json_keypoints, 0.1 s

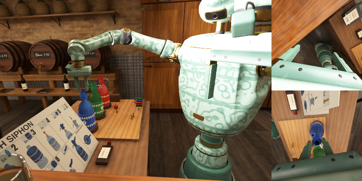R 571 -431 274, 0 -1 -100, 85 -53 0, 35. L 465 282 409, 0 0 -100, 0 -100 0, 110. Base. Camera 775 401 531, -52 -79 -33, -83 56 -4
{"right": {"points": [571.1, -430.4, 394.1, 547.3, -416.4, 274.0, 594.5, -445.6, 274.1]}, "left": {"points": [464.0, 281.8, 528.9, 464.5, 217.0, 408.8, 464.5, 347.0, 409.0]}, "base": [0.0, 0.0, 0.000]}

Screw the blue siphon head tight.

{"right": {"points": [572.3, -431.4, 394.5, 543.7, -429.7, 274.7, 598.9, -434.3, 274.3]}, "left": {"points": [464.0, 281.6, 528.9, 464.4, 216.8, 408.8, 464.5, 346.8, 409.0]}}
